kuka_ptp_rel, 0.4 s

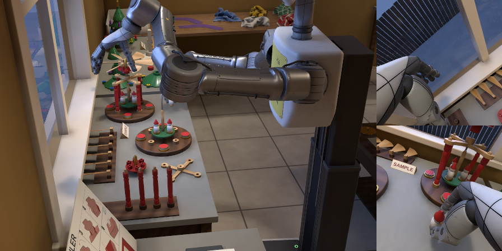R joints -3 57 12 85 79 -60 -8, 506 -643 68, 1 31 -95, 100 -5 0, 9, tips 16 33 134, 16 69 135, 7 47 71, -11 45 63. L joints 93 39 -59 103 65 -98 79, 675 12 489, 0 0 -100, -100 0 0, 104, tips 9 10 133, 25 -112 135, 6 -113 135, -11 -113 131. Torso joints 776. Base. Camera 468 1440 1015, -2 -89 -47, -100 3 -2

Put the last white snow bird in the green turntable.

R: PTP_REL {A1 -1.53, A2 -1.86, A3 -3.82, A4 15.34, A5 -9.22, A6 -0.10, A7 14.21}
R: GRIP(0.0)
R: SET_middle({middle_x 0.1, middle_y 0.6, middle_z -2.8})
R: SET_ring({ring_x 0.0, ring_y 1.5, ring_z -1.3})
